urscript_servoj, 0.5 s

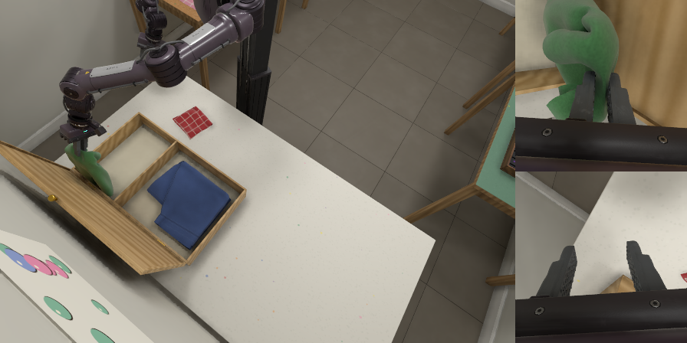R joints 6 56 -46 127 -47 -64 48, 357 -175 176, 41 0 -91, -80 48 -35, 50. L joints 85 18 -107 49 -57 -18 58, 726 219 254, 45 22 -87, 78 37 50, 12. Torso joints 902. Base. Camera 477 921 1208, -27 -33 -90, -88 48 9
servoj([0.1033, 0.9720, -0.8003, 2.2171, -0.8141, -1.1108, 0.8391]) # right
rq_move(139) # right
servoj([1.4805, 0.3095, -1.8659, 0.8541, -0.9951, -0.3088, 1.0050]) # left
rq_move(228) # left
set_torso([0.902])
set_base([0.000, 0.000, 0.0000])

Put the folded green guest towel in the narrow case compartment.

servoj([0.1030, 0.9729, -0.8005, 2.2174, -0.8129, -1.1102, 0.8387]) # right
servoj([1.4398, 0.3572, -1.8767, 0.9935, -0.9526, -0.4159, 1.0667]) # left
rq_move(240) # left
set_base([0.000, 0.000, 0.0001])
